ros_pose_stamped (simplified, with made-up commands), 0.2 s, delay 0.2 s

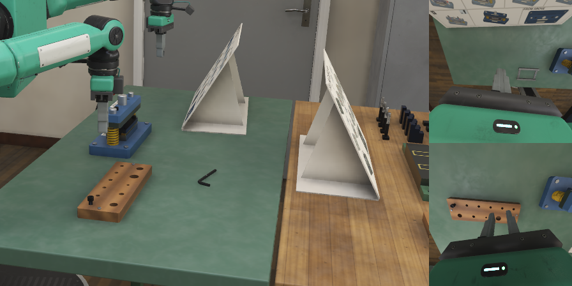R 390 -367 139, 0 0 -100, -9 100 0, 26. L 481 262 182, 0 0 -100, -30 -96 0, 0. Base. Camera 589 -1694 582, 4 94 -34, 100 -2 5
right_pose: {position: {x: 0.3901, y: -0.3666, z: 0.1395}, orientation: {x: 0.045, y: -0.999, z: -0.002, w: 0.002}}
right_gripper: {position: 0.0261}
left_pose: {position: {x: 0.4812, y: 0.2623, z: 0.1819}, orientation: {x: 0.989, y: -0.149, z: 0.001, w: 0.001}}
left_gripper: {position: 0.0000}
base: {forward: 0.0000, left: 0.0000, turn_left: 0.000}

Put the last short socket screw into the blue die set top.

right_pose: {position: {x: 0.3889, y: -0.4722, z: 0.1257}, orientation: {x: 0.364, y: -0.931, z: 0.001, w: -0.001}}
left_pose: {position: {x: 0.4811, y: 0.2623, z: 0.1819}, orientation: {x: 0.989, y: -0.149, z: 0.000, w: 0.001}}
